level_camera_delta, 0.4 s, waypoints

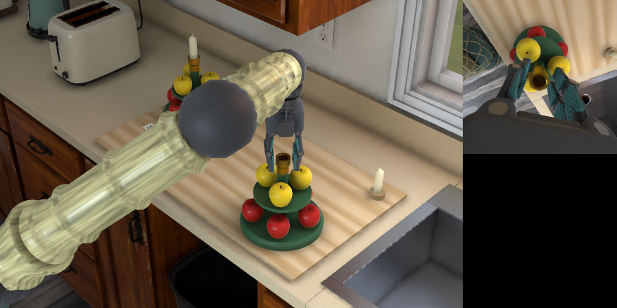R 95 1001 1351, 0 100 0, 100 0 3, 44. Camera 2112, -1 59 81, 100 2 0

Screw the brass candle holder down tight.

R499501500500404500500
